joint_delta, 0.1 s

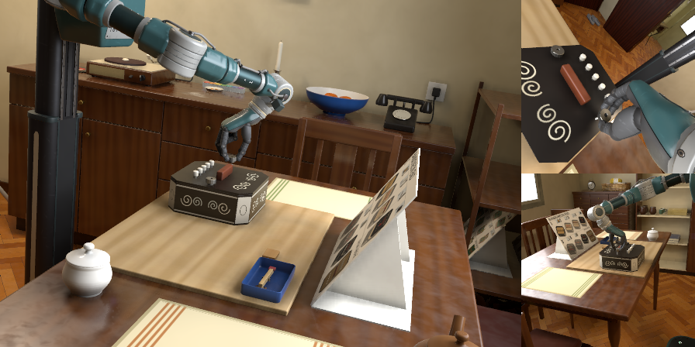R joints 70 -6 -96 56 93 -108 -152, 455 83 893, 0 0 -100, -80 -60 0, 17, tips 15 31 124, 24 63 126, 6 61 125, -10 43 56, -22 42 51. Torso joints 788. Base. Camera 1115 -1374 1321, -35 89 -28, 91 40 13

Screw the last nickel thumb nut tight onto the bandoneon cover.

R494498497490493506492485t501518495i498488496m500493497r500500500l500500500 B500500500
